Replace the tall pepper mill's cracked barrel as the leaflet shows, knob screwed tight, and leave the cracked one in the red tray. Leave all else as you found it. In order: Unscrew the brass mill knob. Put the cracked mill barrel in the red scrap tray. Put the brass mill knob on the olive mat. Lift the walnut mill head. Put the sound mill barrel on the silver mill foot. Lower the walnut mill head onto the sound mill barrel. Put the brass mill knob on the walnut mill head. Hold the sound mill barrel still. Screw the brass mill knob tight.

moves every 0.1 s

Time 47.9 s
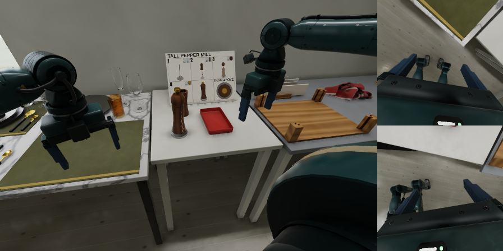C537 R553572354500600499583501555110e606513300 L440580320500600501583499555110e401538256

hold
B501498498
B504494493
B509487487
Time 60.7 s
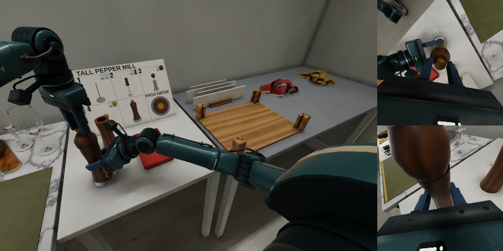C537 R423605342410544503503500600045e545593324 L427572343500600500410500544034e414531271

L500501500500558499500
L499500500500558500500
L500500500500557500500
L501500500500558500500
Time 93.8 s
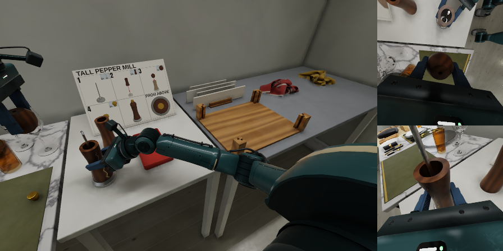C537 R423605342410544503503500600045e545593324 L399560333500600500531500405057e402525262

L461501486
L473501490
L487501495
L496500499
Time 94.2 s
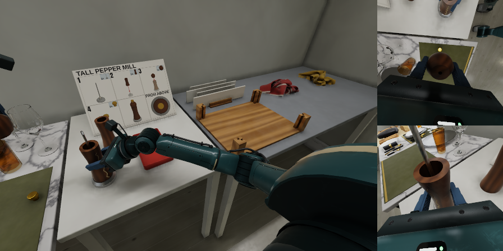C537 R423605342410544503503500600045e545593324 L390560329500600500531500405057e398525258

hold
hold
hold
R500491500
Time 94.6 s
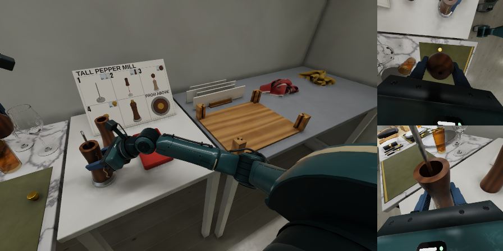C537 R423605342410544503503500600045e545593324 L390560330500600500531500405057e398525258

R500481500
R500470500
R500463500
R499456500
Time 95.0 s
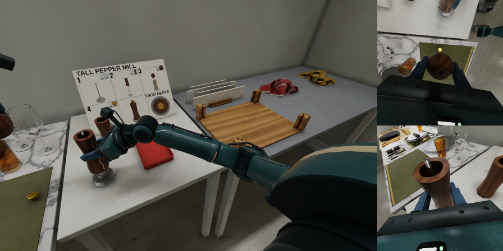C537 R423592342410544503503500600045e544589327 L390560330500600500531500405057e398525258

R499451499
R499448499
R500448500
R500448500
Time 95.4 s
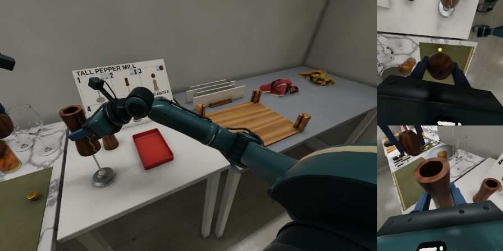C537 R423571342410544503503500600045e540581332 L390560330500600500531500405057e398525258

R500449500
R501455502499501500500
R504463507499503501500
R511476519500508501500
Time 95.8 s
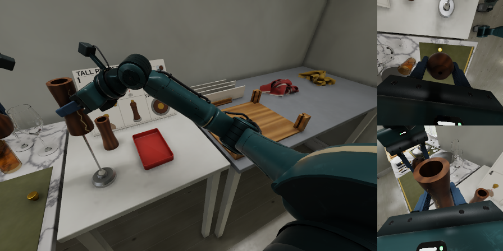C537 R424553344410544506506500600045e536572336 L390560330500600500531500405057e398525258

R518487531501514500500
R524499540500517500500
R527507544500519500500
R528514545500519500500
